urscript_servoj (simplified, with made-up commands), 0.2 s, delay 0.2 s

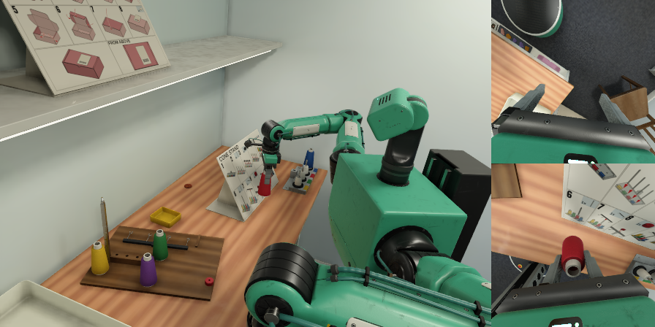R joints 77 112 -74 135 -85 88 24, 295 -495 201, 1 0 -100, 1 -100 0, 42. L joints 3 116 11 109 119 -94 21, 433 488 385, 0 0 -100, 0 100 0, 110. Torso joints 579. Base. Camera 515 779 881, -9 -90 -43, -99 6 8
right: servoj([1.3400, 1.9465, -1.2924, 2.3628, -1.4764, 1.5426, 0.4174])
right: rq_move(158)
left: servoj([0.0460, 2.0317, 0.1902, 1.8946, 2.0842, -1.6327, 0.3743])
left: rq_move(0)
set_torso([0.579])
set_base([0.000, 0.000, 0.0000])

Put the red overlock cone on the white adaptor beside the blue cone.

right: servoj([1.3632, 2.1793, -1.3283, 2.2445, -1.4460, 1.5432, 0.0685])
right: rq_move(169)
left: servoj([0.0437, 2.0342, 0.1924, 1.8922, 2.0858, -1.6330, 0.3732])
